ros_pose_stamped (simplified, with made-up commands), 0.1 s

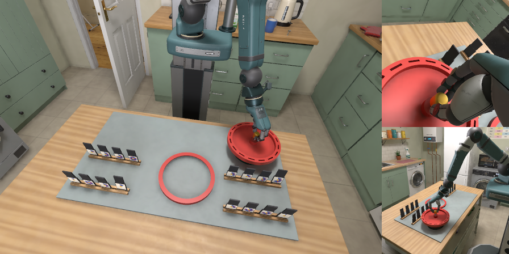R 459 343 930, -15 8 -99, 89 44 -10, 16, tips 16 30 124, 21 63 125, 4 61 125. Base. Camera 1002 129 1479, -69 -7 -72, -15 99 5
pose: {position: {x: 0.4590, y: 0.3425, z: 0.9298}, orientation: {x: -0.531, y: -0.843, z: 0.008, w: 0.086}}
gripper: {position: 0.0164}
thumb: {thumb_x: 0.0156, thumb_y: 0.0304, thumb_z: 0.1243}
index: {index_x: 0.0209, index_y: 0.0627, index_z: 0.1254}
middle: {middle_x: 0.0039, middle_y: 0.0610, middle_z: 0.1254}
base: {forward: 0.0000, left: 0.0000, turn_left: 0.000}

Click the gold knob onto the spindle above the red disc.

pose: {position: {x: 0.4593, y: 0.3415, z: 0.9246}, orientation: {x: -0.523, y: -0.848, z: -0.001, w: 0.080}}
gripper: {position: 0.0017}
thumb: {thumb_x: 0.0170, thumb_y: 0.0454, thumb_z: 0.1201}
index: {index_x: 0.0203, index_y: 0.0533, index_z: 0.1224}
middle: {middle_x: 0.0045, middle_y: 0.0549, middle_z: 0.1230}
base: {forward: 0.0002, left: 0.0000, turn_left: 0.000}
